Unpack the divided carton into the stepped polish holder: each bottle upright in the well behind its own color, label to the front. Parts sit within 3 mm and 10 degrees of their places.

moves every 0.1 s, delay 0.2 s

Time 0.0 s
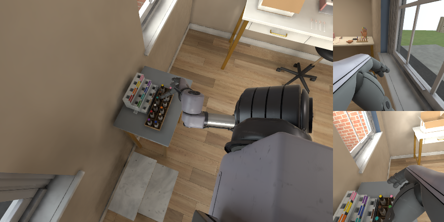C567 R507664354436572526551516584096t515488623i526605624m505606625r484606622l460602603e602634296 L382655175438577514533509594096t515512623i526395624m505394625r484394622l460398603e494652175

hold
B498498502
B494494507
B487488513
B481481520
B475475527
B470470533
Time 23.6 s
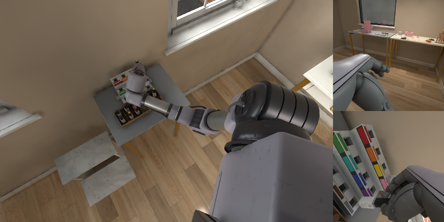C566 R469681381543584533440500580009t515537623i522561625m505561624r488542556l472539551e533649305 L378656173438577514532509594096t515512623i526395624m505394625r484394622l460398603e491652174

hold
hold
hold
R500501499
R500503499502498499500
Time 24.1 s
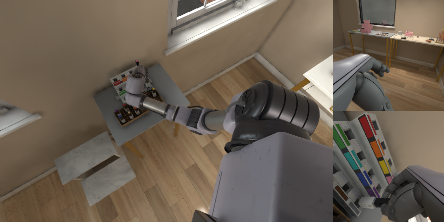C566 R469686381545584531444499583009t515537623i522561625m505561624r488542556l472539551e531648305 L378656173438577514532509594096t515512623i526395624m505394625r484394622l460398603e491652174

R500504498503497498500
R500505498
R500505500
R500506501
R500506500
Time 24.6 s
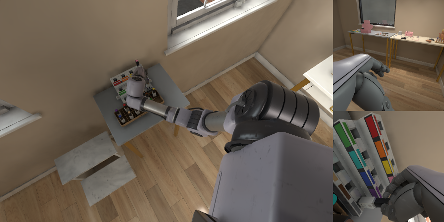C566 R469688381546582535441498581009t515537623i522561625m505561624r488542556l472539551e532649304 L378656173438577514532509594096t515512623i526395624m505394625r484394622l460398603e491652174

R500506500
R500505500
R500505500
R500506500
R500505500
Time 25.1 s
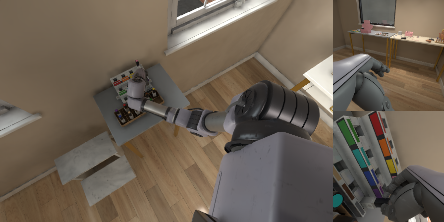C566 R469691381546582535441498581009t515537623i522561625m505561624r488542556l472539551e531649303 L378656173438577514532509594096t515512623i526395624m505394625r484394622l460398603e491652174

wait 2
R501502500t502511496i499493498m500494497l500501500
Rt500503499i500498499m500499499l500501500
Rt500499500i500501500m500501500l500499500
Rl500499500
Rt500499500i500501500m500501500
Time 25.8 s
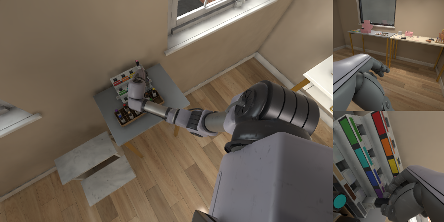C566 R469693381545582535441498581010t515536623i522561625m505561624r488542556l472540551e531649303 L378656173438577514532509594096t515512623i526395624m505394625r484394622l460398603e491652174

R500500500i500501500m500501500
R500493500t500497500i500504500m500504500
R500483499m500503500
R499469498t500496500r500499501l500500501
R497461494t500496501m500501501r500499505l500499504
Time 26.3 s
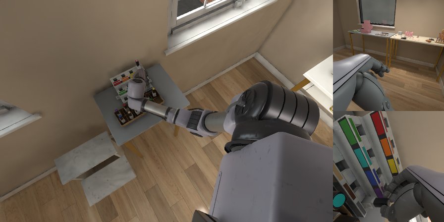C566 R470691381545582534441498581016t515533623i522564625m505564624r488542556l473539551e531649303 L378656173438577514532509594096t515512623i526395624m505394625r484394622l460398603e491652174

R493465484t500496501m500501501r500498506l500499505
R489478472501501499500r500498506l500499505
R484498461504502494500m500501500r500499505l500500504
R481512456506503489500l500500503
R483522462505503489500
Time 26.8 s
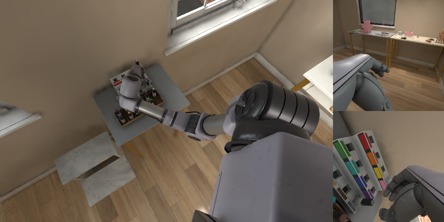C566 R466676372546581536442498581023t515528624i522566625m505566625r489540563l473538557e529650300 L379656173438577514532509594096t515512623i526395624m505394625r484394622l460398603e491652174

R488526472504502491500t500499500
R494523486r500500501
R498518494
R499509499
hold
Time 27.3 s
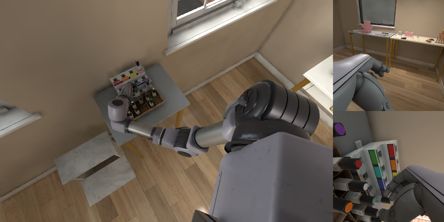C566 R460687357559571539445500583024t515527624i522566625m505567625r489540566l473538559e518649285 L378656173438577514532509594096t515512623i526395624m505394625r484394622l460398603e491652174

R500500500
hold
R500502500t500501500m500498500
R500511500t500502500i500501500m500499500
R500519500t501509498i500497499m500496498r500501498l500500499
R500518500t500501500i500499500m500499500r500501500l500500501
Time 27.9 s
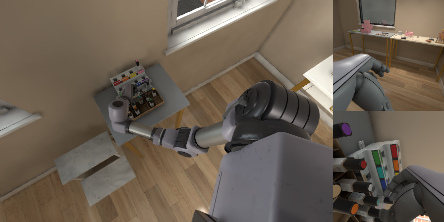C566 R460688357559571539445500583024t515527624i522566625m505567625r489540566l473538559e518649284 L378656173438577514532509594096t515512623i526395624m505394625r484394622l460398603e491652174

R500512500t501505499i500498500m500497499r500500499l500499500
R500505500t500496501i500502501m500501501r500500501l500500501
Rt500499500
Rt500506499i500497500m500497500r500500499l500500499
Rt500498500i500499500m500501500r500500501l500499500
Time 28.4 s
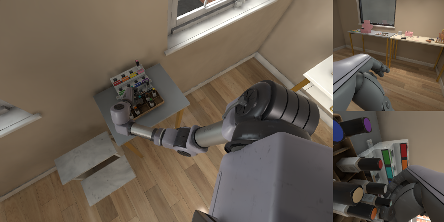C566 R460695357559571539445500583017t516532623i522565625m505563624r489540565l473537559e518649285 L378656173438577514532509594096t515512623i526395624m505394625r484394622l460398603e491652174

Rt500498501m500499500l500499500
R500501500t500499501i500498500m500497500r500500501l500500501
Ri500496500
R499501500t500504500m500496500
Rt500504500i500496500m500496500
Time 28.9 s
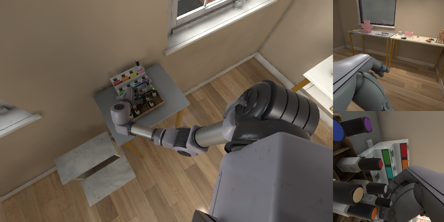C566 R460696357559571539445500583018t515530624i522564625m505563625r489540566l473537559e518649285 L378656173438577514532509594096t515512623i526395624m505394625r484394622l460398603e491652174

Rt500499500i500496500m500498500
Ri500495500m500501500
Rt501508498i500497499m500497499r500500499l500500499
R500498500t502519494i500495498m500493497r500500497l500500497
R501490500t502526491i499492496m500489495
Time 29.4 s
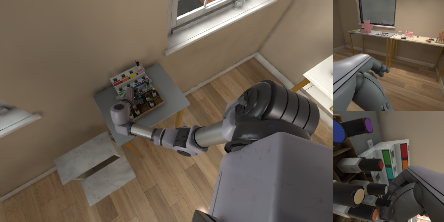C566 R460696357559571539445500583013t515531625i522559626m505559625r489540566l473537560e518649285 L378656173438577514532509594096t515512623i526395624m505394625r484394622l460398603e491652174

R500481501500499500500t502522492i499490496r500500497
R496473504500491499500i499488496m500489495r500500497l500500498
R493470508500481499500l500500498
R493476510499472500500r500500497l500500498
R493483511499466500500t502521492r500500497l500500498
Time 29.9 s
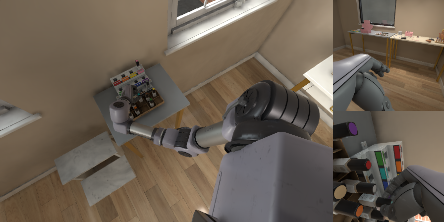C566 R459689358557571542440500580009t515535624i522560625m505559625r489540562l473537557e519649284 L378656173438577514532509594096t515512623i526395624m505394625r484394622l460398603e491652174

R494489510499465500500
R494490510499465500500r500501497l500501498
R494490511499465501500
R495491512499465501500
R494491513498464501500r500501499l500501498
